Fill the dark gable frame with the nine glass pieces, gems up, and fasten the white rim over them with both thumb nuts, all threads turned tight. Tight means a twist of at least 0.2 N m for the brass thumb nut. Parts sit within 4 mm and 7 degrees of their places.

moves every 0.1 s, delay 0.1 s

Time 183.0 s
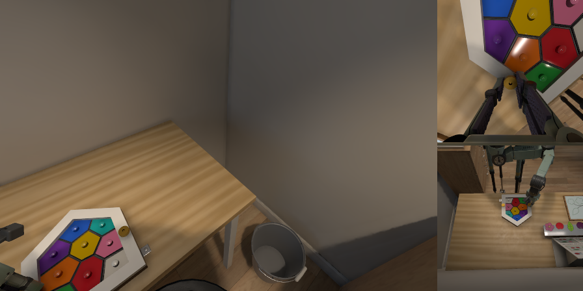C541 R397620271500600499594500466023e426572187

R500501501500562500500
R501501501500561500500
R501501501500563500500e501496499
R501501501500562500500e502490499
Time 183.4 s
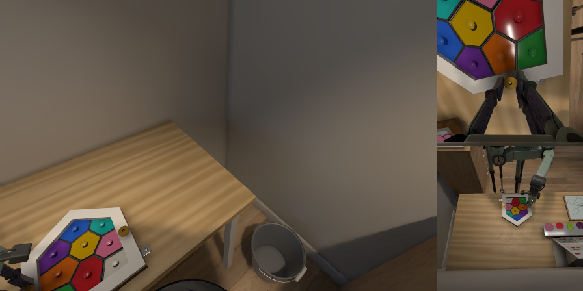C541 R398620271500600500533500406023e426573187

R501501500500563500500
R501501500500563499500
R501501500500562500500
R500501500500558500500
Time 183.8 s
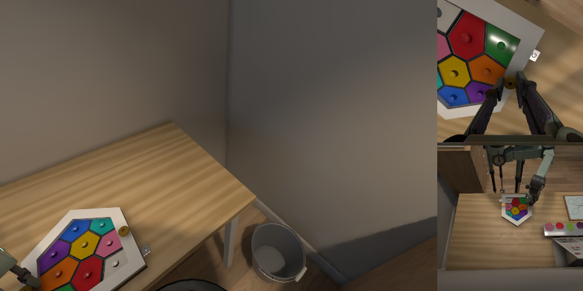C541 R398620271500600500447500415023e426572186

R500501500500537500500
R500501500500514500500
hold
hold
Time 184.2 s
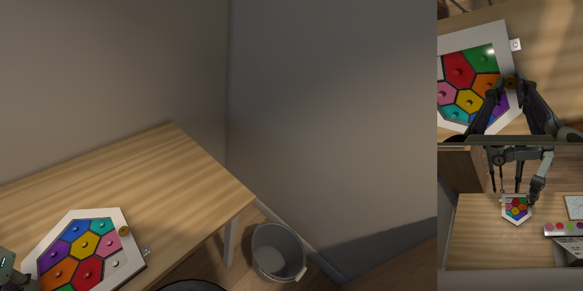C541 R398620271500600500410500456023e426575187

R500501500500500500510
R500501500500500500507
hold
hold
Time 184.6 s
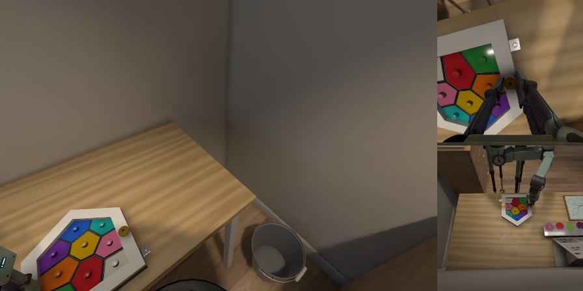C541 R398620271500600500410500456028e426575187

R500500500500495500500
R500500500500475500500
R500500500500453500500
R500500500500441500500
